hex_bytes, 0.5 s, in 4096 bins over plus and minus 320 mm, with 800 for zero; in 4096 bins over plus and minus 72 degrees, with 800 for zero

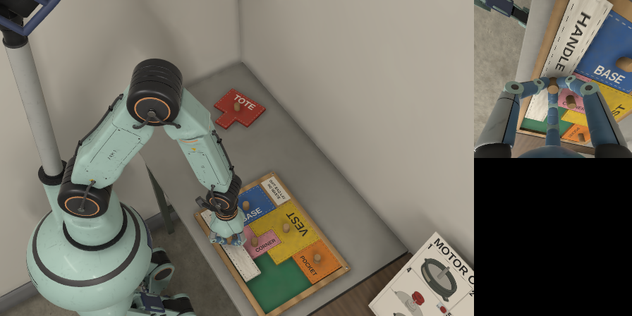R -83 1374 705, -1 100 0, 91 0 41, 13, tips 0 -15 146, 13 8 146, -12 7 146. Base. Camera 1425, -4 81 58, 100 4 0

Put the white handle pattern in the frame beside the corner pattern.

7FC8028227F3806800DC3800800800800800800800800800800800800
